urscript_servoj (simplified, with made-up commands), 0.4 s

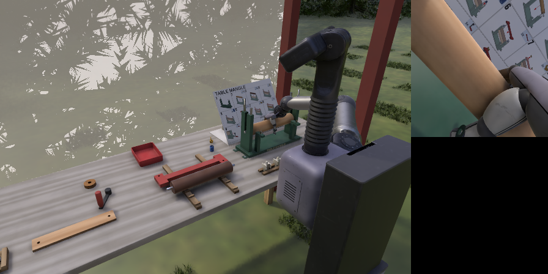R joints 112 57 48 68 -74 -36 7, 618 -376 91, 0 0 -100, 100 0 0, 72, tips 12 -3 104, 17 83 105, 4 81 105, -11 82 102. Torso joints 706. Base. Camera -372 585 771, 76 -44 -47, -51 -86 -3
servoj([1.9505, 0.9864, 0.8322, 1.1938, -1.2975, -0.6307, 0.1297])
rq_move(26)
set_thumb([0.012, -0.003, 0.104])
set_index([0.017, 0.083, 0.105])
set_middle([0.004, 0.081, 0.105])
set_ring([-0.011, 0.082, 0.102])
set_torso([0.706])
set_base([0.000, 0.000, 0.0000])

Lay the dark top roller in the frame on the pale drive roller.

servoj([2.0751, 0.9987, 0.8509, 1.2108, -1.3004, -0.7659, 0.1277])
set_thumb([0.012, -0.003, 0.105])
set_index([0.017, 0.082, 0.106])
set_middle([0.004, 0.082, 0.105])
